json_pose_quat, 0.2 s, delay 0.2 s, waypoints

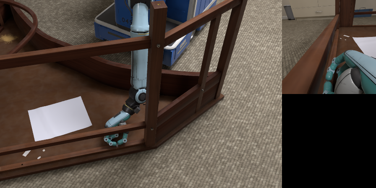R 971 312 43, 46 38 -80, 62 -78 -1, 0, tips 22 43 128, 26 65 130, 8 53 75, -12 50 67, -26 50 61. Camera 1666 823 1287, -60 -34 -72, -51 86 2
{"arm": {"position": [0.971, 0.312, 0.043], "rotation": [0.106, -0.896, -0.313, -0.295], "gripper": 0.000, "thumb": [0.022, 0.043, 0.128], "index": [0.026, 0.065, 0.130], "middle": [0.008, 0.053, 0.075], "ring": [-0.012, 0.050, 0.067], "little": [-0.026, 0.050, 0.061]}}

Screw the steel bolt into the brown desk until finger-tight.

{"arm": {"position": [0.973, 0.312, 0.043], "rotation": [0.063, -0.930, -0.195, -0.305], "thumb": [0.025, 0.057, 0.121], "index": [0.025, 0.052, 0.121], "ring": [-0.012, 0.052, 0.066], "little": [-0.025, 0.049, 0.061]}}
